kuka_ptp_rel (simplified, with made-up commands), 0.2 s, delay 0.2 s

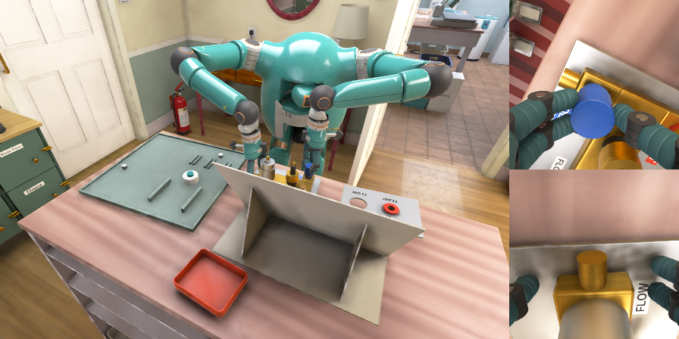R joints 106 53 -92 101 99 -64 -108, 477 -78 874, -1 17 -99, -100 8 2, 86, tips 0 -52 145, 12 51 146, -12 51 147. L joints 108 54 -85 109 -83 80 95, 442 90 926, 0 0 -100, 95 31 0, 25, tips 0 22 145, 12 -20 146, -12 -21 146. Torso joints 446. Base. Camera 1198 101 1460, -77 -21 -60, -27 96 1

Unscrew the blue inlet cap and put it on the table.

R: PTP_REL {A1 -0.16, A2 -0.14, A3 -0.06, A4 -0.24, A5 0.04, A6 0.06, A7 -0.16}
R: GRIP(85.0)
L: PTP_REL {A1 0.77, A2 0.06, A3 -1.20, A4 -0.27, A5 0.95, A6 -0.80, A7 23.74}
L: GRIP(9.1)
L: SET_thumb({thumb_x 0.0, thumb_y -1.2, thumb_z -0.8})
L: SET_index({index_x 0.0, index_y 1.2, index_z -0.8})
L: SET_middle({middle_x 0.0, middle_y 1.2, middle_z -0.3})
